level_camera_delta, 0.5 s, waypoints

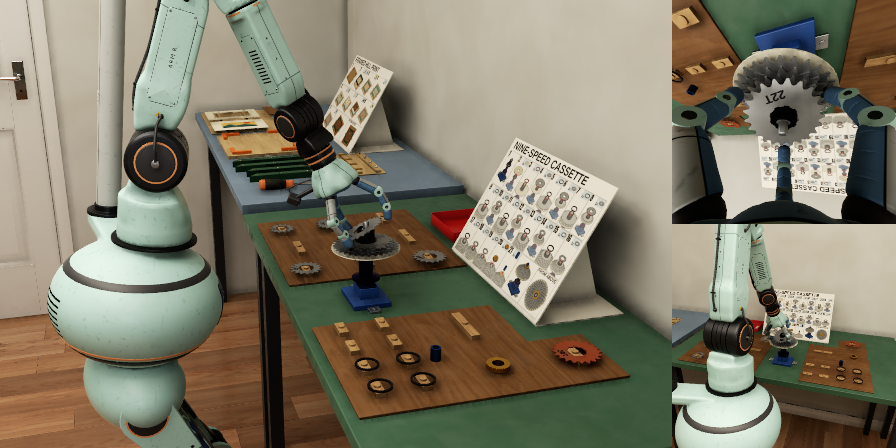R 43 565 1576, 47 88 -6, 45 -19 87, 100, tips 0 -58 147, 50 29 147, -50 29 147. Base. Camera 718, 0 33 94, 100 1 0

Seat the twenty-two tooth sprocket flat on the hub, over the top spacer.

R500500500500500500488t500504500i494497500m509495500 B500500500
